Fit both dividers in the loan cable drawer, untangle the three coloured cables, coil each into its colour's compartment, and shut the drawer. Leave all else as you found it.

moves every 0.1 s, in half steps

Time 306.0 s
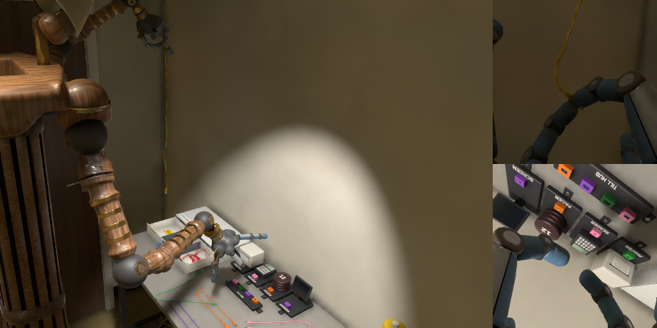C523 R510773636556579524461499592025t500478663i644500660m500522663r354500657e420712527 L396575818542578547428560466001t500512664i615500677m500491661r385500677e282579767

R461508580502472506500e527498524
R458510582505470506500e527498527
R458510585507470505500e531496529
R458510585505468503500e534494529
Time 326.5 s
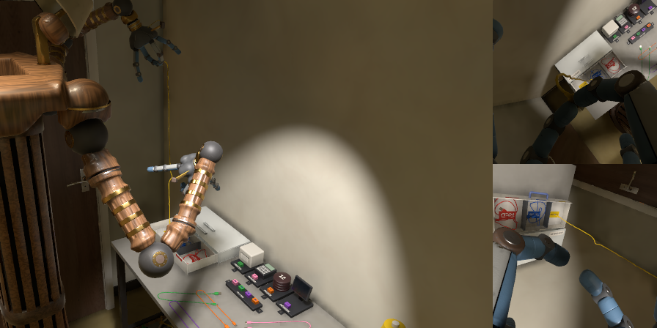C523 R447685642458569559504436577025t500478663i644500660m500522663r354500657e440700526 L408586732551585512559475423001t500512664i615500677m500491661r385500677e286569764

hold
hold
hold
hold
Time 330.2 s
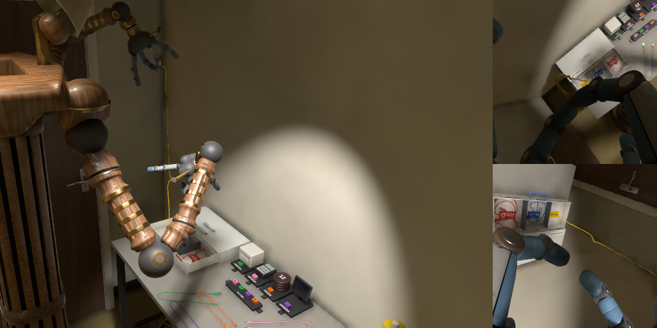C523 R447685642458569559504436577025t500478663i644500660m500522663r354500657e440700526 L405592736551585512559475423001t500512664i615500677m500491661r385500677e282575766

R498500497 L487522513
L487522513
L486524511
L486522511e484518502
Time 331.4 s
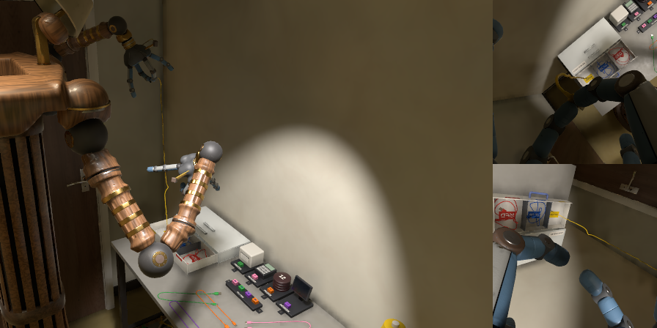C523 R447685642458569559504436577025t500478663i644500660m500522663r354500657e440701526 L397608746550586511559475423001t500512664i615500677m500491661r385500677e271590767

L498514514
L499518518
L503524526
L508528532501502502500e502520506
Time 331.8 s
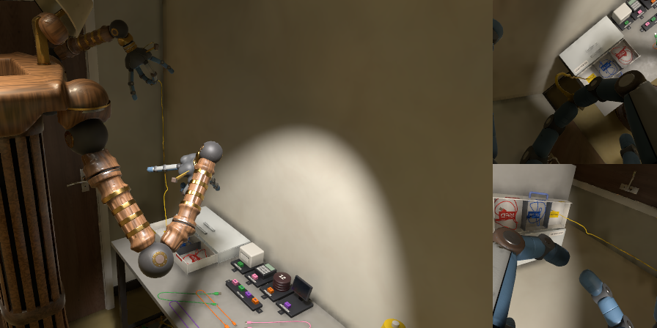C523 R447685642458569559504436577025t500478663i644500660m500522663r354500657e440701526 L398613751550586511559476423001t500512664i615500677m500491661r385500677e270594768

L513532538505508503500e512522508
L518538542509516505500e516524510
L524540540512520506500
L530536538514522504500
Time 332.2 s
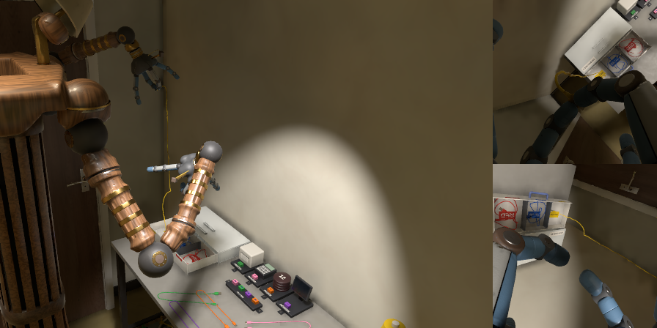C523 R447685642458569559504436577025t500478663i644500660m500522663r354500657e440700526 L402621761548587510551482416001t500512664i615500677m500491661r385500677e273599770

L538534531514524504500
L543532525512522503500
L548530515512520503500
L549528504510516503500e553504512
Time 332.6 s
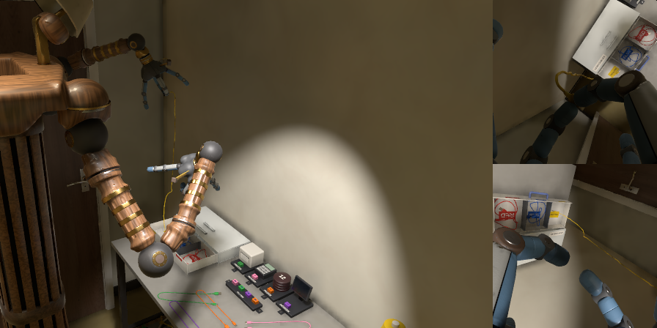C523 R447685642458569559504436577025t500478663i644500660m500522663r354500657e440700526 L412629768547588510535492407001t500512664i615500677m500491661r385500677e281604773

L552528492508512504500e554496510
L553526486507512502500e556498509
L551524474506510501500e556508509
L548524470506508501500e555508508
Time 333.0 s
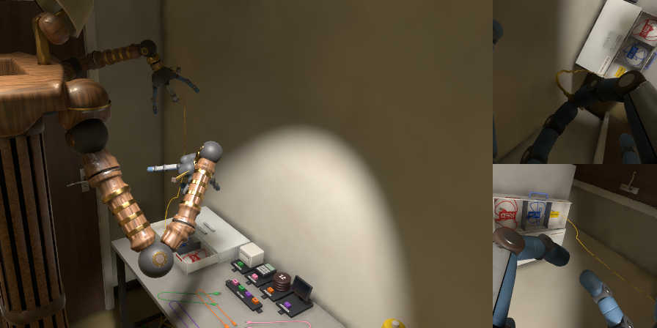C523 R447685642458569559504436577025t500478663i644500660m500522663r354500657e440700526 L424636766546588510526497404001t500512664i615500677m500491661r385500677e293604775

L544524462504508502500e553504506
L538524457504508502500e551498503
L533522451506508501500
L527522448504508502500
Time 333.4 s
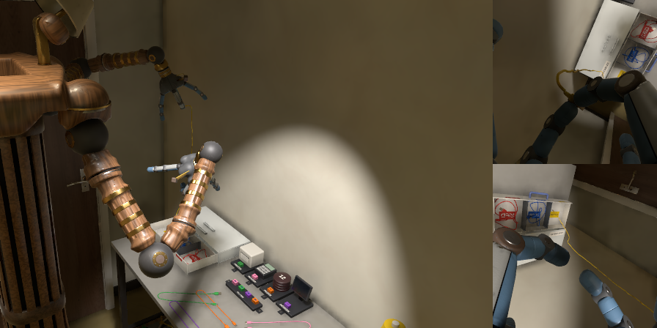C523 R447685642458569559504436577025t500478663i644500660m500522663r354500657e440701526 L433642757545589510520501402001t500512664i615500677m500491661r385500677e303604776

L522520444504508502500
L515520442504508502500
L507520441503510500500e532496498
L499520442503510500500e524498498
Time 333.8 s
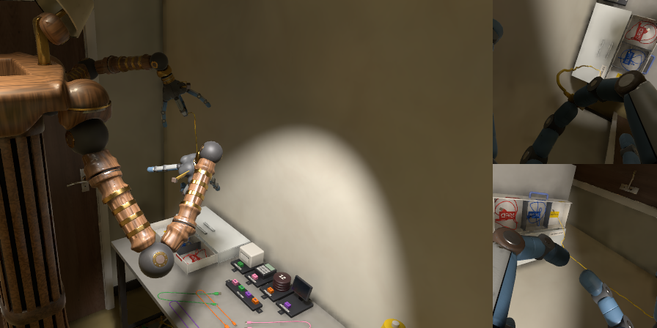C523 R447685642458569559504436577025t500478663i644500660m500522663r354500657e440701526 L438647745544589510514504401001t500512664i615500677m500491661r385500677e311604776

L493516447504510502500
L489514455504510502500
L488510463504508502500
L488508469503508500500
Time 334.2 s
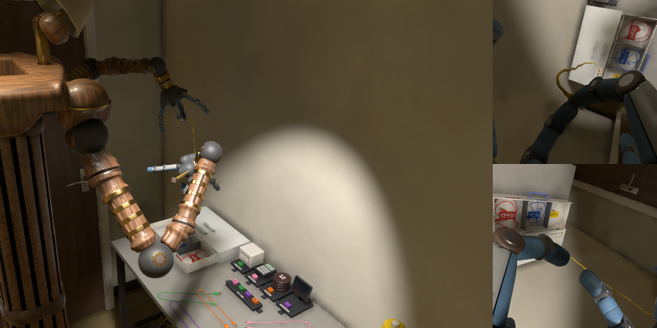C523 R447685641458569559504436577025t500478663i644500660m500522663r354500657e440701526 L436650735543590510507508401001t500512664i615500677m500491661r385500677e315604776

L490506477501506502500
L490504485501504502500
hold
L496500495
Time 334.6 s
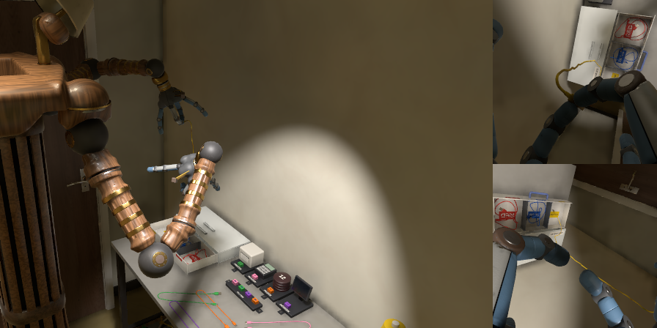C523 R447685641458569559504436577025t500478663i644500660m500522663r354500657e440701526 L435652731543590509503509400001t500512664i615500677m500491661r385500677e315604776

hold
hold
hold
hold
hold
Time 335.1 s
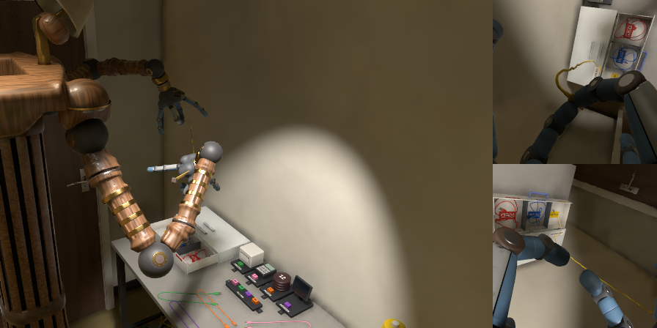C523 R447685641458569559504436577025t500478663i644500660m500522663r354500657e440701526 L435652731543590509503509400001t500512664i615500677m500491661r385500677e315604776

L497500492502502499500
L495502484503504500500
L492506473504506502500e516492498
L488508466504510502500e513490497
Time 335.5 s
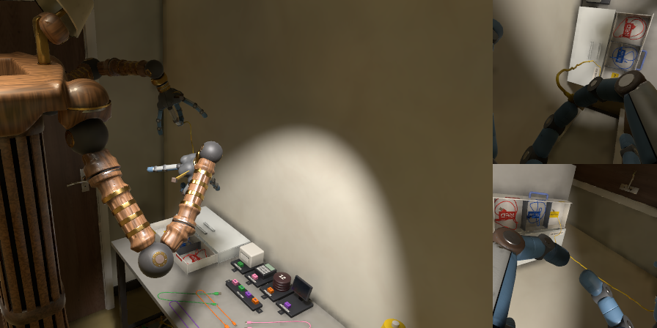C523 R447685642458569559504436577025t500478663i644500660m500522663r354500657e439700526 L434653728543590510500511401001t500512664i615500677m500491661r385500677e317603776

L482510458506514501500
L475512453507516502500
L466516451508520504500
L457518450511524504500
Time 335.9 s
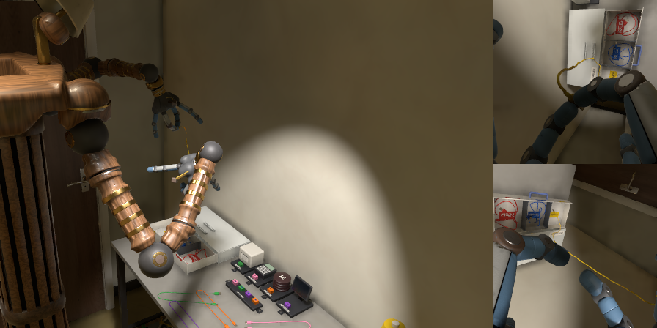C523 R447685641458569559504436577025t500478663i644500660m500522663r354500657e440701526 L429656718542590509488516402001t500512664i615500677m500491661r385500677e318603776

L448516454512528508500e497486500
L442516462508530514500e493482498
L438516473507530522500
L436514484505532529500
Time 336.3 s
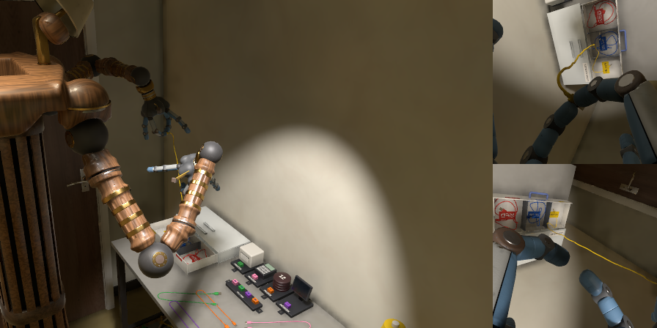C523 R447685641458569559504436577025t500478663i644500660m500522663r354500657e440701526 L417660710535593508464521409001t500512664i615500677m500491661r385500677e317599775

L438514493504534530500
L443514502503532526500
L446514510502532522500
L449512513501534520500
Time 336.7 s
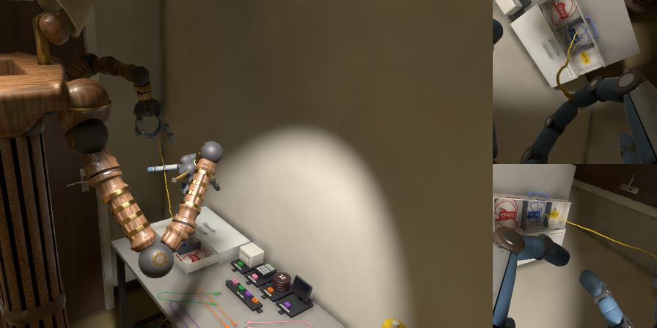C523 R447685641458569560504436577025t500478663i644500660m500522663r354500657e440701526 L404664710518598504439514422001t500512664i615500677m500491661r385500677e313599775

L453512515501534517500
L458512515501532514500e480506501
L461510516502532512500e477504500
L464508519502534512500
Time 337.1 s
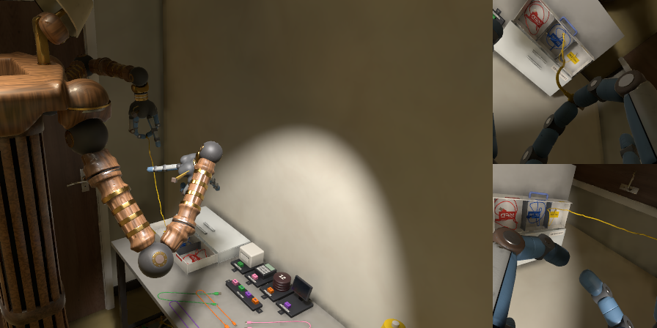C523 R447685642458569559504436577025t500478663i644500660m500522663r354500657e440700526 L394667713508600501419507441001t500512664i615500677m500491661r385500677e307600776

L466510522500534513500
L467510523499532511500
L467510523499532506500
L469510525500532503500
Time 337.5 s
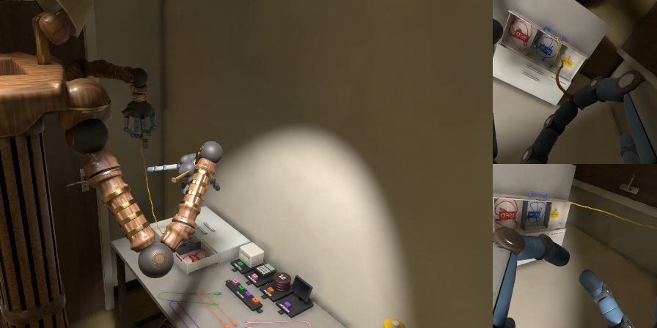C523 R447685642458569560504436577025t500478663i644500660m500522663r354500657e440700526 L387669718501600499407500464001t500512664i615500677m500491661r385500677e299605776

L472508525500530503500
L477506523501526504500
L482506519501522504500e482500499
L486504514501518502500e483500498
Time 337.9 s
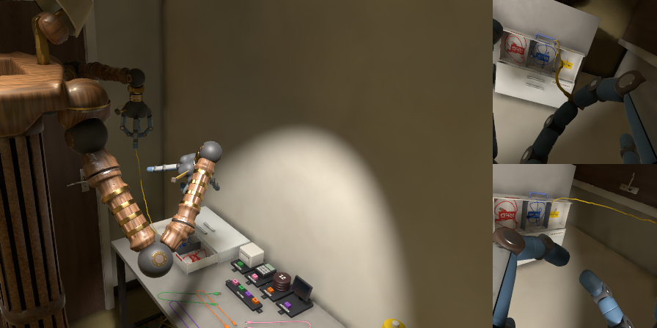C523 R447685642458569559504436577025t500478663i644500660m500522663r354500657e440701526 L382671724498600499401498485001t500512664i615500677m500491661r385500677e293607775

L489502512502512499500
L491502507502508496500
hold
hold
